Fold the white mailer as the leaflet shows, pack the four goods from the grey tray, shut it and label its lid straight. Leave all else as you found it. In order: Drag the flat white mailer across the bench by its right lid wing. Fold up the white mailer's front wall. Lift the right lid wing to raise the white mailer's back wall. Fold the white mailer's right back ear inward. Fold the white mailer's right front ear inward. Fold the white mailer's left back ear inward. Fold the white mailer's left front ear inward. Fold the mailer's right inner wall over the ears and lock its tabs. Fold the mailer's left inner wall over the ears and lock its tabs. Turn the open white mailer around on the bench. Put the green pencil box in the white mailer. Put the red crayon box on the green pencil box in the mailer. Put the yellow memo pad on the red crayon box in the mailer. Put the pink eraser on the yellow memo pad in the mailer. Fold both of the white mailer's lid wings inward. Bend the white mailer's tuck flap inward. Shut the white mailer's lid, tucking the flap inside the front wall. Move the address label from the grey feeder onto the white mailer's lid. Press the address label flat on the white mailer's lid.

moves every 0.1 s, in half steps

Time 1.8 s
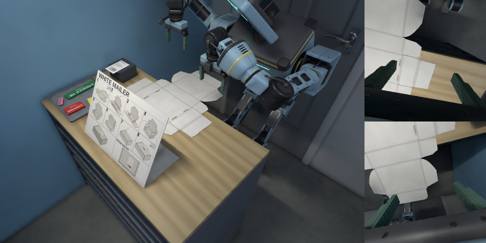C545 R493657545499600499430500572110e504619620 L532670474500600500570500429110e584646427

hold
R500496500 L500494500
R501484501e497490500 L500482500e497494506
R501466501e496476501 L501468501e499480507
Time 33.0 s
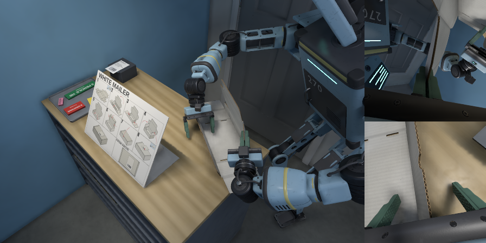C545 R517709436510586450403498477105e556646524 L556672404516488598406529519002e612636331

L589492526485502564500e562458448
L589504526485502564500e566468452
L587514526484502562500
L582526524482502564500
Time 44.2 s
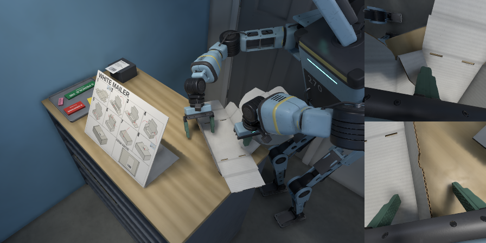C545 R517709437510586450403498477104e556647524 L564701414502599511403504477000e600610352

L507530530
L510530515500500503500
L506520506
hold
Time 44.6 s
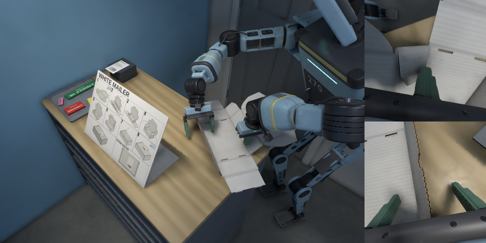C545 R517709437510586450403498477104e556647524 L566706419497599510403500476000e598610356

hold
L494500497
L477490486
L459480474
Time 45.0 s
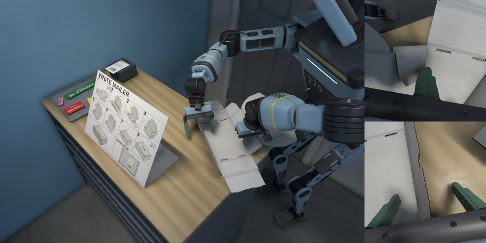C545 R517709437510586450403498477104e556647524 L564705418497599510403500476000e598611355

L452476470
L449476467
L449466461497500500500
L447456454
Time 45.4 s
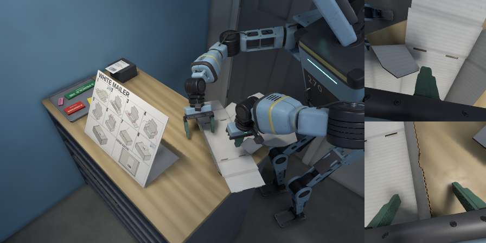C545 R517709437510586450403498477104e556647524 L554700412498599510403500476000e599611352

L446450450496500499500
L447456448496500499500
L444478448496500499500
L441500451493500499500
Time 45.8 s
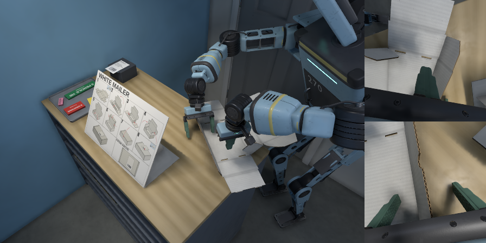C545 R517709437510586450403498477104e556646524 L543690401498600507403500476000e600610351

L439510451493500499500
L440510450494500500500
L440510450494500500500
L444514454494500497500
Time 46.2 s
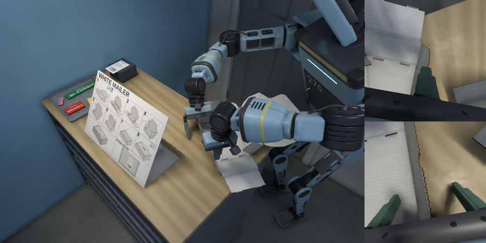C545 R517709437510586450403498477104e556647524 L530692390499600502403500476000e596616356

L467534468500500494500
L488554483504500490500
L500564489506500489500
L503560491507500487500
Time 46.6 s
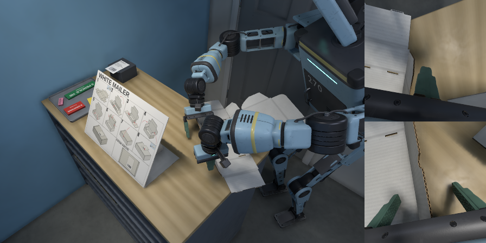C545 R517709437510586450403498477104e556647524 L525702383506600504403507477000e592626360

L516542498507500482500
L527522507507502476500
L531510508507502473500
L531510508507500473500
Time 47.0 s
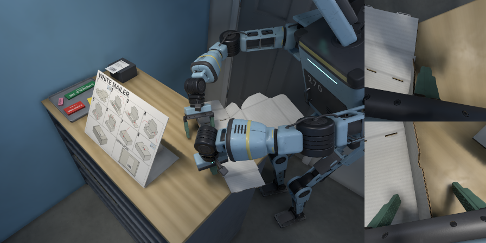C545 R517709437510586450403498477104e556647524 L530708384523597509406525478000e590634365

L518508504504500482500
hold
L500502500
hold
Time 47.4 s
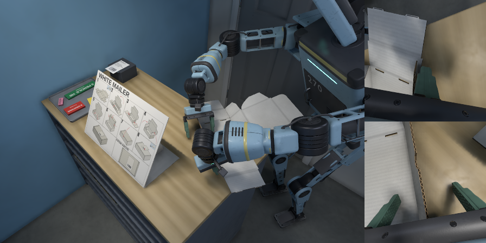C545 R517709437510586450403498477104e556647524 L533708385531594511408533479000e589637368

hold
L517496505
L536488515
L541484524501500501500e519456452
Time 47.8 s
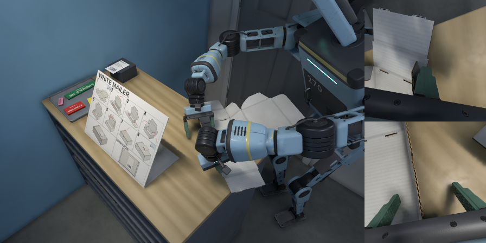C545 R517709437510586450403498477104e556647524 L537707386531595510408532479000e591633362

L537484533504500501500
L527484546506500506500
L518488556506500514500
L502492561503498523500
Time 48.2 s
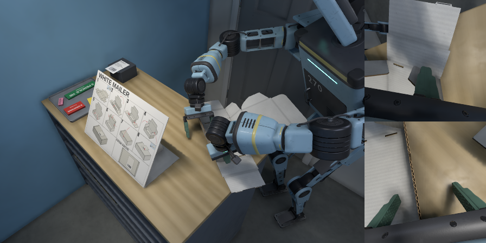C545 R517709437510586450403498477104e556646524 L543704396525596513406527480000e595625356

L489496560499496527500
L478500554498498528500
L471504547498498525500
L467510534496498521500
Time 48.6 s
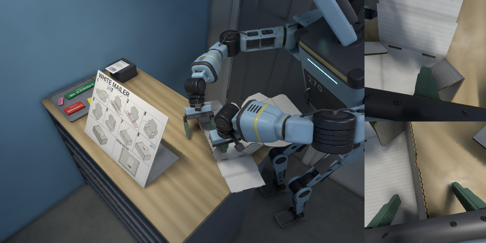C545 R517709437510586450403498477104e556646524 L540703407506599512403509478000e594621358

L469516523497498514500
L472518512499498507500
L476518502
L486512497
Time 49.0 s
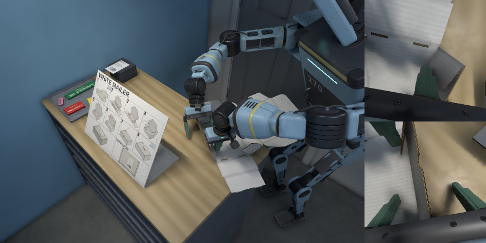C545 R517709437510586450403498477104e556646524 L534706411497599510403500476000e592623362

hold
hold
L503500500
L533484504503500500500
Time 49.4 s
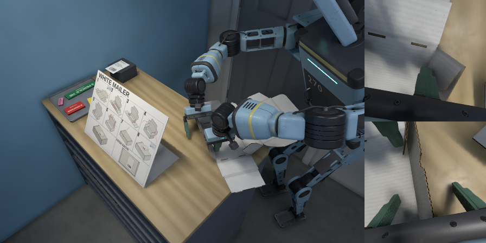C545 R517709437510586450403498477104e556646524 L534707411497599510403500476000e592623362

L562474510509500503500
L563496522517500505500
L547528532521500504500
L524538524516500501500
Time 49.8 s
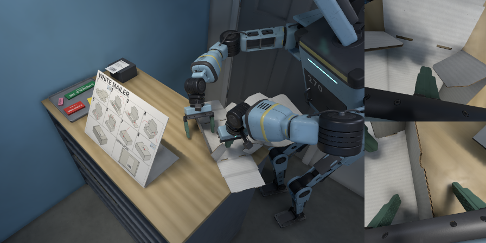C545 R517709437510586450403498477104e556646524 L546706416494598521403499476000e597620353

R499520499 L509530508
R499484499 L501524501
R499442499e496460513 L503522500
R500410503500500506500e496444518 L503512500
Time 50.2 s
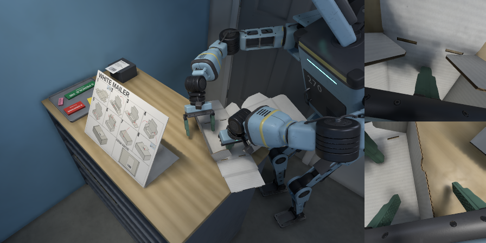C545 R517706436509586451403497477105e556643525 L547711417494597524403500476000e597623352

R506416514503500503480e500450523 L503512500e497498506
R515442534503500500500e505464538
R525464552504500499460
R533486569507500498500
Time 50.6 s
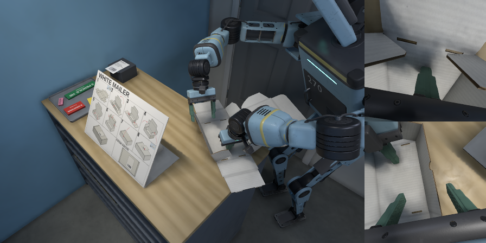C545 R521689443508588452403496477075e557634534 L547711417493597524403499476000e596622353

R538492573508500500469
R538496576507500498500
R538496576507498498473
R538498576508498497500e531486563
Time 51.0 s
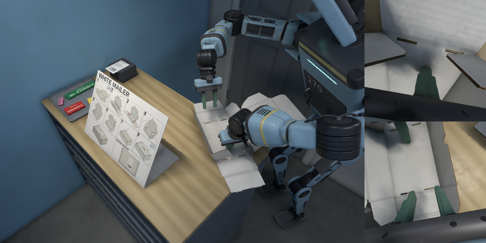C545 R529687460508590457403497477030e563632550 L547711417493597524403499476000e596622353

R539498574508500497476
R543498573506500497500
R550502569504498496491
R559510560501496493500
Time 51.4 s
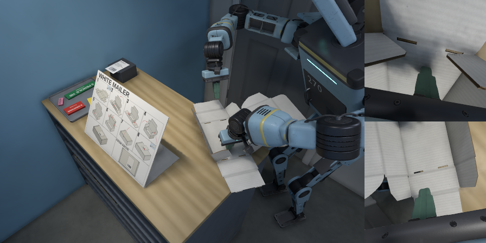C545 R539687476510592461403500477000e571631564 L547711417493597524403499476000e596622353

R570518551496496490500
R581524546491494486500e553512557
R588526541487494485500e559512557
R588528538487494485500e562516554
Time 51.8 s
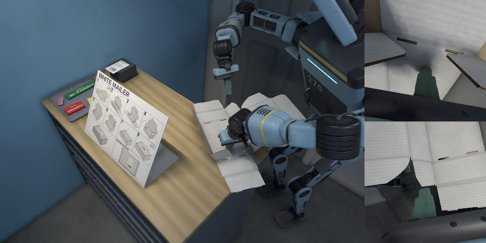C545 R557692486519588457404507473000e583633577 L547711417493597524403499476000e596622353

R585528536488494483500e557518545
R550516521493496490500
R516506507
hold
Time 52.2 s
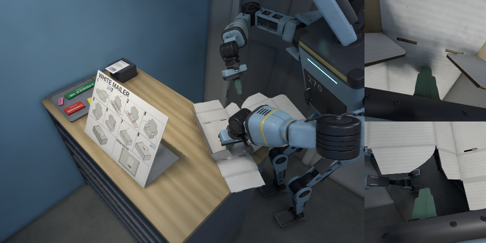C545 R568696491526584452405512469000e591636583 L547711417493597524403499476000e596622353

hold
hold
hold
R497502500
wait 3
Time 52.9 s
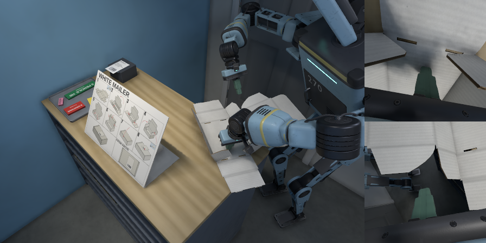C545 R568696491526584453406512469000e591636583 L547711417493597524403499476000e596622353

R504524476503500500500
R506548453507500501500
R508558443509500503500
R504550448509500503500
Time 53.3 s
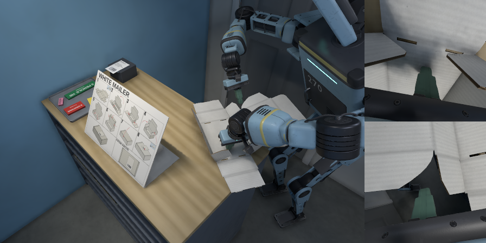C545 R569704483525586456405512470000e583639576 L547711417493597524403499476000e596622353

R483512461513500501500e448494450
R456474477518500501500
R443456481520498503500
R445458482518498501500
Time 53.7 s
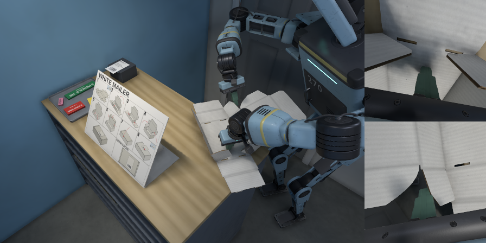C545 R562702476525591467406515471000e572635565 L547711417493597523403499476000e596622353

R453482479523498500500
R467508476527498498500
R473520476530498498500
R474518475528498500500
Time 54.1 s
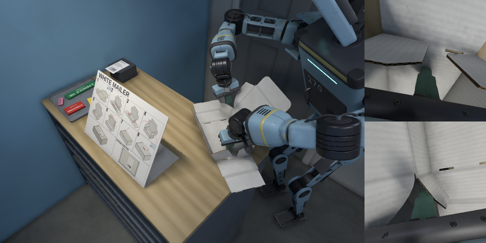C545 R554700472527595486406522473000e563633551 L547711417493597523403499476000e596622353

R478504456517500508500e469482425
R485494438509500517500
R498492434502502521500
R505494438495502526500
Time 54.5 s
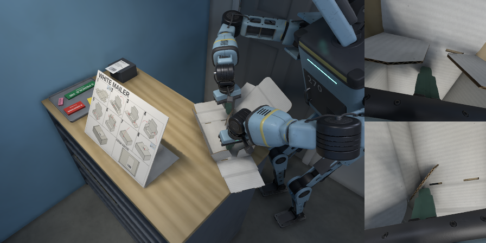C545 R551699459514599494404512476000e558629537 L548711417494597523403499476000e596622353

R516506446492502523500
R524522462493502518500
R521530479
R517530491
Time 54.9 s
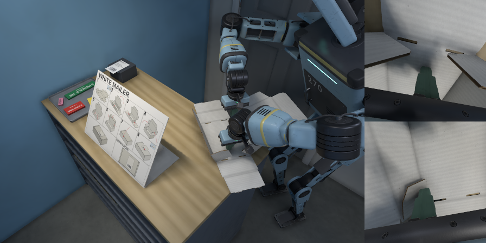C545 R556704452503599490403501477000e556629531 L548711417493597523403499476000e596622353

R508520497
Re500496497
hold
R494498500
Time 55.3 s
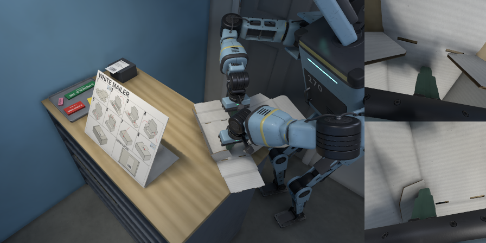C545 R556705451503599490403501477000e556630531 L548711417494597523403499476000e596621353

R476492502500500500500
R452482503
R439476505
R436474505
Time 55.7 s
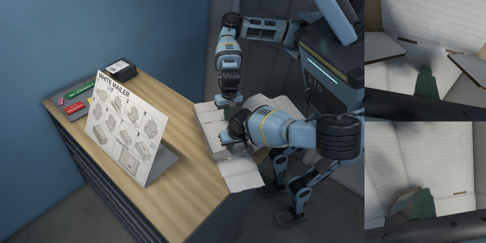C545 R546701452503599490403501477000e557629531 L548711417494597523403499476000e596621353

R435466509501500501500
R431456516504500501500
R430452521504500501500e500476494
R430456521504500501500e500476492
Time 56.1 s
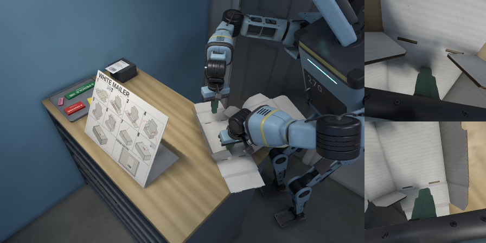C545 R531692456502600492403501477000e557625531 L548711417494597523403499476000e596622353

R427476518506500503500e498488484
R425498517506500503500
R425512517507500501500
R424510518507500501500
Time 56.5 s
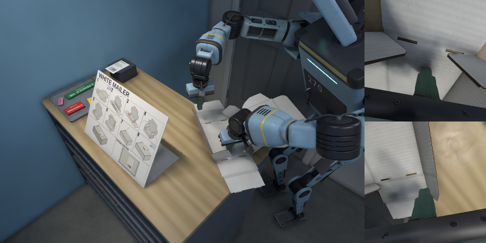C545 R517690460502600496403501477000e556625526 L548711417494597523403499476000e596622353

R425510517506500503500
R429514515506500503500
R455532512503500497500
R485548510500500492500e497526480
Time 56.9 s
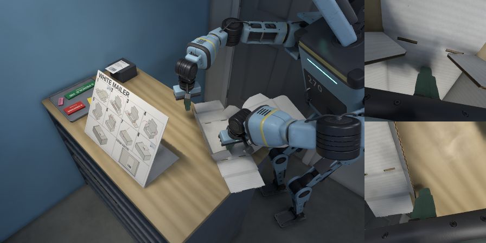C545 R504694463502600500403502476000e555630518 L548711417494597523403499476000e596622353

R497536506498500493500
R499512501500500497500
hold
hold
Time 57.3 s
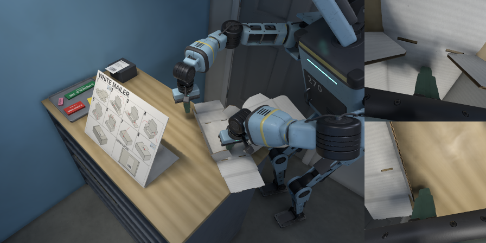C545 R504699464506600500403506476000e555632517 L548711417494597523403499476000e596622353

R499528504500500494500
R500550508500500486500
R514542508503500480500
R527518507505500474500
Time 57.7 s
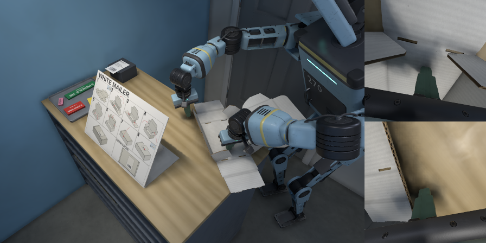C545 R506706465517598501404517476000e555637513 L548711417494597523403499476000e596622353

R531508508507500473500
R534508508507500473500
R540500508505500483500
R547492506e498482545
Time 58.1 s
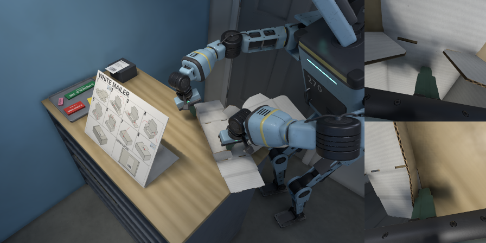C545 R514707467532594505408533477000e555640510 L548711417494597523403499476000e596622353

R548484499499500499500
R548482488496500499500
R546484473492500503500
R543486458489500509500
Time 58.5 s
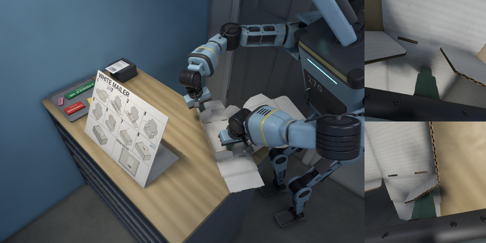C545 R525703463530595501408529476000e555636520 L548711417494597523403500476000e596622353

R532490447488502519500
R520496442488502524500e502482510
R506500442489502526500
R495506445492502526500
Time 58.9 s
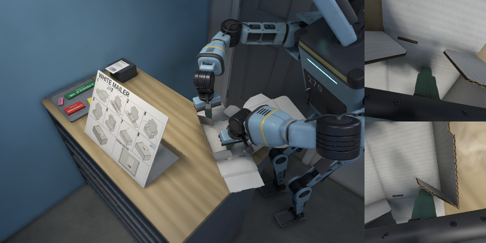C545 R528702451512599493403510476000e555633522 L548711417494597523403499476000e596622353

R488512455493502521500
R484514465496502516500
R480518478
R481518488499500501500
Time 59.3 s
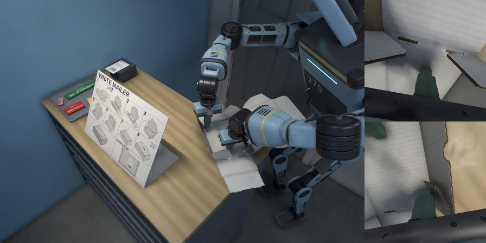C545 R525705444503599490403501477000e555634517 L548711417494597524403499476000e596622353

R487512496
hold
hold
R501502501
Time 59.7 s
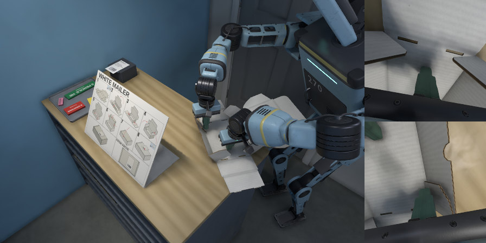C545 R524706444503599490403500477000e555635517 L548711417494597523403499476000e596622353

R516488510
R529472519
R533464524e503468537
R533462524500500500514
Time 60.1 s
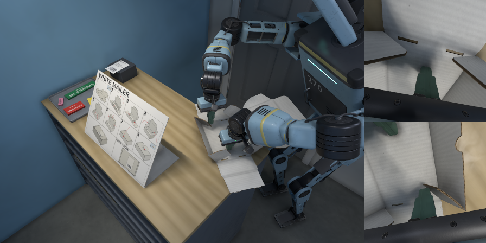C545 R530700448502599490403500477000e555631522 L548711417494597523403499476000e596622353

R524458521503500500512
R514452520506500500523
R510450518507500501500
R509454520507500501529
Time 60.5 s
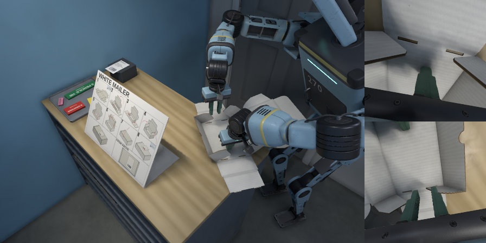C545 R533690451501600493403499477024e556624527 L548711417494597524403499476000e596622353

R512470520507500501500
R513488518504500501528
R513500515503500503500
R513500515503500503528e504488513
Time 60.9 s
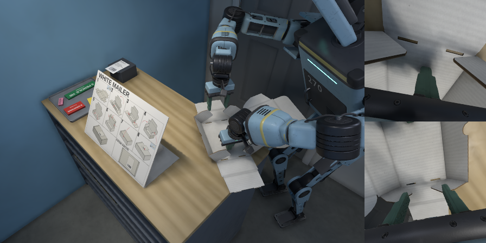C545 R537686456499600497403498477072e557622530 L548711417494597523403499476000e596622353

R513500515503500503500
R513500515503500503528
R514500517503500503500
R513498515503498503500
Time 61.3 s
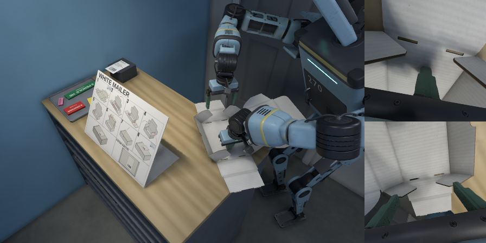C545 R540686459497600499403496477108e558620533 L548711417494597523403499476000e596622353

hold
R500500503
hold
hold
R507518501499504501500
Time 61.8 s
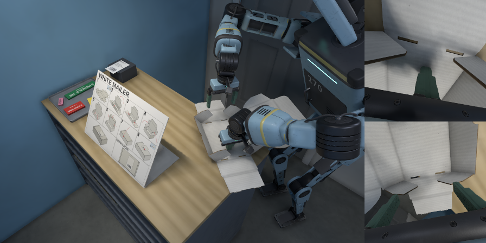C545 R541686460496600499403496476108e558619534 L548711417494597523403499476000e596622353

R511534500500506503500
R494528497500504503500
R476512493500500503500
R467510493499500507500
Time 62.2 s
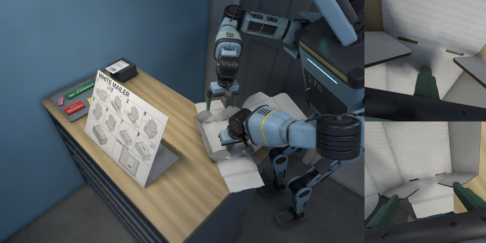C545 R540690459494600499402494479107e558622534 L548711417493597523403499476000e596622353

R467512493499500507495
R482514496500500497500e497502489
R497514500503500489489
R503512500503500491500
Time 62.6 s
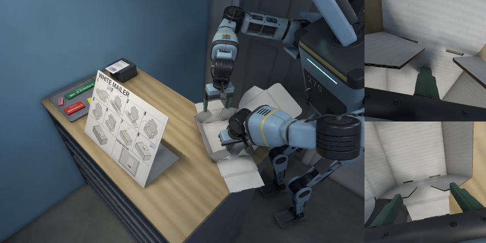C545 R536691458497600500402497479090e557622531 L548711417494597523403499476000e596622353

R501512499500500497490
R500514500
R500512500500500500480 L501504501
R501518499500500500500 L501466501
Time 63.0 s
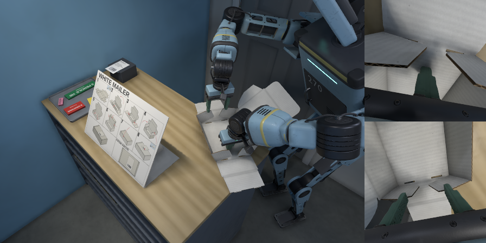C545 R537692458497600500402497479066e557623531 L548711417494597523403499476000e596622353

R503518497500500500474 L503420500500502500500
R504522499 L500400494500506503500
R504522496500500497478 L501412484500514503500
R504526496500500494500 L500442463499530507500
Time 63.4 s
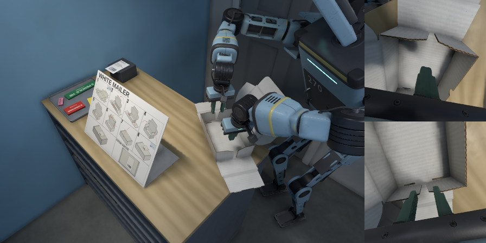C545 R537695458497600500402497479025e557624531 L548693416493597524402498481000e601613349

R503526497501500493500 L498470442499548513500
R501522499 L500490428502560516500
R501520499 L499498421502564518500
L498502419500566520500
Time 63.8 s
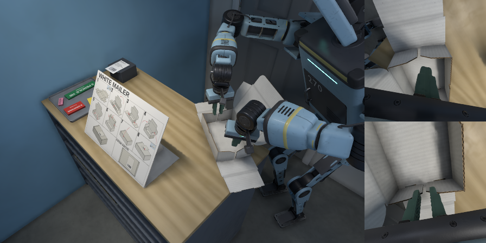C545 R538696457500600500402500479019e556625530 L548689403493596527402488517000e609616337

L499504421499566518500
L500510425499560518500e535524461
L502520432502556518500e533524466
L503528439503548517500
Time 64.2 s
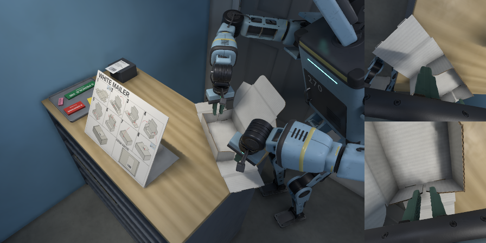C545 R538696457500600500402500479020e556625530 L549691384493595531427474563000e617621328

L505536446503540517500
L508542449503536517500
L506544450504536515500
L506544450504536515500
